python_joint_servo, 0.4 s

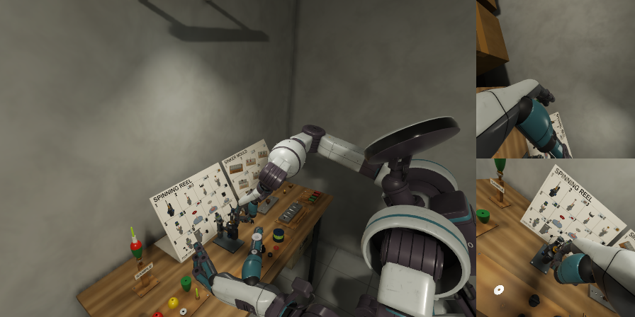R joints 136 14 -90 111 74 -94 95, 617 164 146, -16 -5 -99, 99 1 -16, 0, tips 45 96 117, 37 129 152, 7 50 80. L joints 29 43 74 134 89 -75 100, 450 529 410, 68 -72 12, -72 -65 24, 119, tips 21 14 152, 30 -130 154, 6 -130 154. Torso joints 294. Base. Camera 169 866 817, 54 -73 -41, -81 -58 -3
right.servo_j([2.381, 0.237, -1.576, 1.939, 1.285, -1.637, 1.659])
right.gripper.move(0.000)
right.move_thumb(0.045, 0.096, 0.117)
right.move_index(0.037, 0.129, 0.152)
right.move_middle(0.007, 0.050, 0.080)
left.servo_j([0.508, 0.743, 1.284, 2.347, 1.559, -1.311, 1.748])
left.gripper.move(0.119)
left.move_thumb(0.021, 0.014, 0.152)
left.move_index(0.030, -0.130, 0.154)
left.move_middle(0.006, -0.130, 0.154)
torso.move(0.294)
base.move(0.000, 0.000, 0.000)

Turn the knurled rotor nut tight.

right.servo_j([2.376, 0.214, -1.572, 1.914, 1.288, -1.630, 1.641])
right.move_thumb(0.044, 0.096, 0.118)
right.move_index(0.044, 0.134, 0.150)
left.servo_j([0.508, 0.743, 1.283, 2.346, 1.559, -1.311, 1.747])
left.move_thumb(0.021, 0.013, 0.152)
base.move(0.000, 0.000, 0.001)
